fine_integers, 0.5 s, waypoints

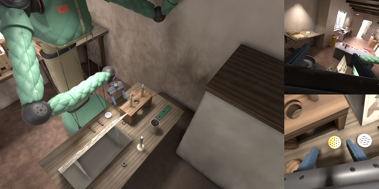R 544 -27 93, 54 -12 -83, -22 -98 0, 74. L 702 409 855, 41 -91 -7, -91 -42 0, 110. Camera 1096 -593 1084, -35 54 -76, 79 60 6
54428,-2668,9274,29333,-3236,8859,7439,70233,40905,85501,15787,-10196,14759,11000

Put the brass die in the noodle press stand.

54919,-3360,5812,29194,-3553,8700,7439,70245,40852,85542,15788,-10217,14767,11000
